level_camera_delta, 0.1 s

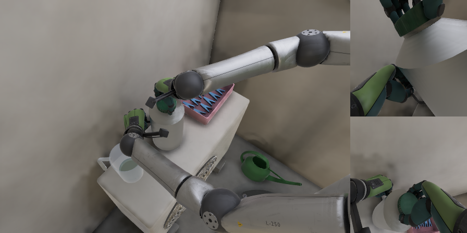R -26 664 481, 0 100 0, -52 0 86, 60, tips 16 12 125, 21 86 128, 3 87 125, -12 85 121, -26 83 111. L -112 809 496, 10 93 36, 21 33 -92, 1, tips 15 -39 123, 21 -53 125, 4 -58 125, -12 -50 122, -28 -52 109. Camera 908, 1 84 54, 100 -1 0

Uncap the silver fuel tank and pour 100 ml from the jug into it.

R501503500500483500485t500531493i500492500m501480496r500500500l499504499 L500499500500500500499t501492498i499505498m500503499r500500500l500500500
